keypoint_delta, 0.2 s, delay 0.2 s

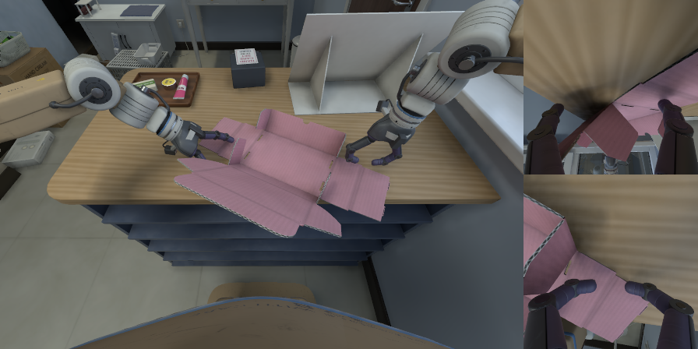R 266 428 338, -14 99 0, 99 14 -3, 37, tips 0 -27 130, 0 26 130. L -90 429 348, 68 73 1, -1 0 100, 126, tips 0 78 144, 0 -78 144. Base. Head 0 54. Camera 1309, 0 82 58, 100 0 0

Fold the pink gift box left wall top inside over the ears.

R499479500504500500495499500t500503500i500497500 L495497505t500500500i500499500 B500500500
